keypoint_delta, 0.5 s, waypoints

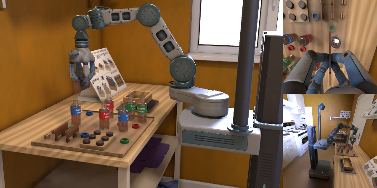R -256 330 1489, -1 100 0, -48 0 88, 4, tips 0 -12 156, 11 0 157, 0 11 157, -12 0 157. Base. Camera 1331, 0 25 97, 100 -1 0

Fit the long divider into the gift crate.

R623508664499499504503499496t500520487i467500474m500467474r534500474 B500500500
